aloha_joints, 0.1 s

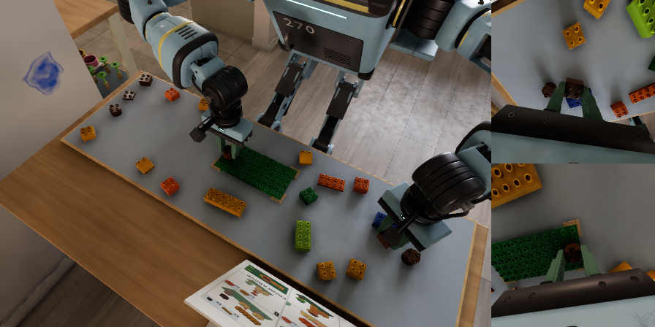R joints 129 18 -104 98 92 -77 78, 497 -42 36, 0 0 -100, 1 -100 0, 30. L joints 129 64 -99 101 90 -84 6, 522 375 67, 1 0 -100, -53 -85 -1, 30. Torso joints 264. Base. Camera 877 240 660, -49 -29 -82, -53 85 1
[2.255, 1.111, -1.726, 1.770, 1.571, -1.466, 0.103, 0.28, 2.253, 0.321, -1.815, 1.710, 1.598, -1.344, 1.370, 0.27, 0.264, 0.000, 0.000, 0.000]

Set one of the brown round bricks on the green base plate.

[2.255, 1.109, -1.726, 1.766, 1.572, -1.467, 0.101, 0.00, 2.244, 0.318, -1.822, 1.707, 1.588, -1.335, 1.371, 0.00, 0.264, 0.000, 0.000, 0.000]
